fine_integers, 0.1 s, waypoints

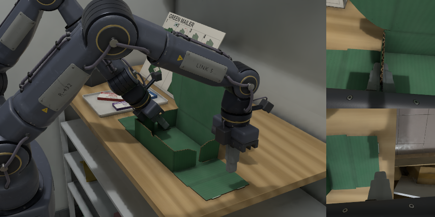R 547 -349 881, 0 0 -100, 8 -100 0, 0. L 562 26 823, 62 2 -78, 4 -100 0, 2. Base. Camera 17 -1002 1411, 42 80 -42, 89 -46 0
54726,-34861,88141,-31371,-1198,33,0,56209,2647,82340,-29543,-509,-10281,229,0,0,0

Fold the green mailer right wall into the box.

54915,-36143,82946,-31370,-1771,3,15,56014,2571,81455,-29646,-438,-10118,0,3,-8,0
